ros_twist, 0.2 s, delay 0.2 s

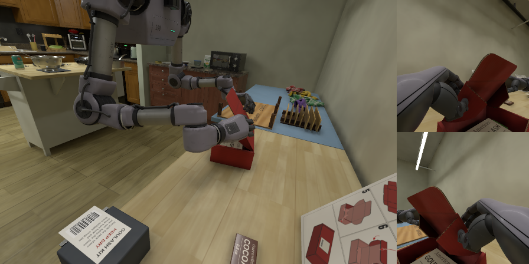R 422 -107 981, 12 85 -51, 78 23 57, 11, tips 16 42 119, 22 67 124, 5 69 123, -13 73 122, -34 73 110. L 419 105 981, 14 -85 -50, -79 21 -58, 11, tips 16 -41 119, 22 -66 123, 5 -69 122, -13 -73 121, -34 -73 109. Base. Camera 445 -723 1241, -24 87 -44, 95 30 7

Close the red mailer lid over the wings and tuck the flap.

right_twist: {linear: {x: 0.006, y: 0.022, z: 0.005}, angular: {x: -0.03, y: -0.02, z: -0.01}}
right_gripper: {position: 0.000}
right_thumb: {thumb_x: -0.003, thumb_y: -0.031, thumb_z: 0.020}
right_index: {index_x: 0.000, index_y: 0.024, index_z: 0.014}
right_middle: {middle_x: 0.000, middle_y: 0.000, middle_z: 0.000}
right_ring: {ring_x: 0.003, ring_y: -0.030, ring_z: 0.000}
right_little: {little_x: 0.007, little_y: -0.030, little_z: 0.000}
left_twist: {linear: {x: 0.010, y: -0.036, z: 0.011}, angular: {x: 0.00, y: 0.00, z: 0.00}}
left_gripper: {position: 0.000}
left_thumb: {thumb_x: 0.001, thumb_y: -0.013, thumb_z: -0.005}
left_index: {index_x: 0.002, index_y: 0.007, index_z: 0.001}
left_middle: {middle_x: 0.000, middle_y: 0.017, middle_z: -0.002}
left_ring: {ring_x: 0.004, ring_y: 0.030, ring_z: 0.000}
left_little: {little_x: 0.007, little_y: 0.028, little_z: 0.000}
cmd_vel: {linear: {x: 0.000, y: 0.000}, angular: {z: 0.00}}
